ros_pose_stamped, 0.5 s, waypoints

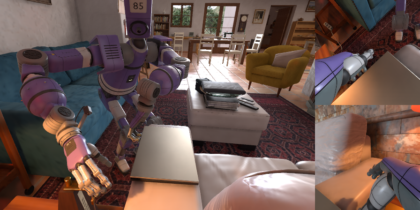R 630 -430 256, 46 48 -75, 86 -43 25, 94, tips 15 -8 124, 21 101 126, 4 101 125, -12 102 121. L 499 -192 202, 35 26 -90, 71 55 44, 0, tips 64 -96 80, 24 -82 105, 5 -84 111, -13 -78 106. Camera 981 -541 624, -70 58 -41, 63 77 1
right_pose: {position: {x: 0.6299, y: -0.4303, z: 0.2562}, orientation: {x: -0.772, y: -0.527, z: -0.349, w: 0.074}}
right_gripper: {position: 0.0940}
right_thumb: {thumb_x: 0.0151, thumb_y: -0.0079, thumb_z: 0.1241}
right_index: {index_x: 0.0213, index_y: 0.1010, index_z: 0.1255}
right_middle: {middle_x: 0.0039, middle_y: 0.1012, middle_z: 0.1251}
right_ring: {ring_x: -0.0122, ring_y: 0.1015, ring_z: 0.1213}
left_pose: {position: {x: 0.4988, y: -0.1921, z: 0.2022}, orientation: {x: 0.433, y: 0.873, z: 0.198, w: 0.105}}
left_gripper: {position: 0.0000}
left_thumb: {thumb_x: 0.0644, thumb_y: -0.0955, thumb_z: 0.0800}
left_index: {index_x: 0.0235, index_y: -0.0819, index_z: 0.1052}
left_middle: {middle_x: 0.0050, middle_y: -0.0844, middle_z: 0.1108}
left_ring: {ring_x: -0.0134, ring_y: -0.0783, ring_z: 0.1059}

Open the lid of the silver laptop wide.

right_pose: {position: {x: 0.6500, y: -0.3900, z: 0.2362}, orientation: {x: -0.759, y: -0.553, z: -0.337, w: 0.061}}
right_gripper: {position: 0.0941}
right_thumb: {thumb_x: 0.0148, thumb_y: -0.0085, thumb_z: 0.1238}
right_index: {index_x: 0.0214, index_y: 0.1011, index_z: 0.1255}
right_middle: {middle_x: 0.0038, middle_y: 0.1007, middle_z: 0.1252}
right_ring: {ring_x: -0.0122, ring_y: 0.1010, ring_z: 0.1214}
left_pose: {position: {x: 0.5013, y: -0.1891, z: 0.2262}, orientation: {x: 0.433, y: 0.874, z: 0.197, w: 0.105}}
left_thumb: {thumb_x: 0.0642, thumb_y: -0.0959, thumb_z: 0.0799}
left_index: {index_x: 0.0228, index_y: -0.0769, index_z: 0.1042}
left_ring: {ring_x: -0.0137, ring_y: -0.0788, ring_z: 0.1057}
